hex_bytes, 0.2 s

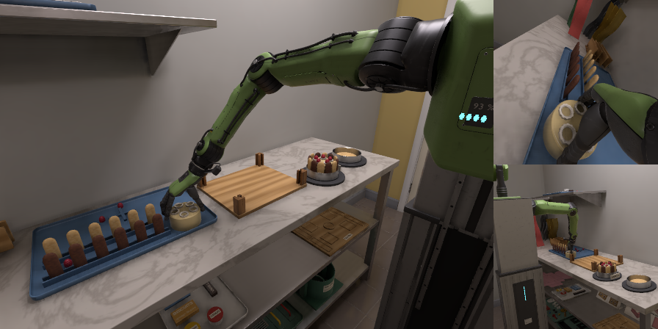R -215 459 696, 0 100 0, -94 0 -35, 96, tips 15 -10 123, 21 106 124, 4 104 125, -12 103 121. Base. Camera 1323, -1 39 92, 100 3 0

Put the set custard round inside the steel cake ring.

80080080080080080025680080E7FD8008247F48007DA7FE8007CA802800800800
